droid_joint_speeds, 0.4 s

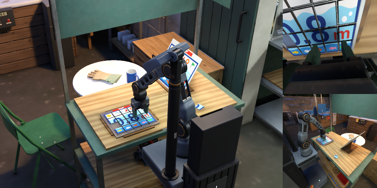R joints -14 12 126 0 42 13, 401 86 89, 0 0 -100, 2 -100 0, 62. Torso joints 493. Base. Camera -1122 898 1419, 72 -39 -57, -48 -88 -1

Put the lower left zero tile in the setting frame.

[0.69, -0.17, 0.18, -0.01, 0.00, -0.81, 0.34, 0.000, 0.000, 0.000, 0.000]
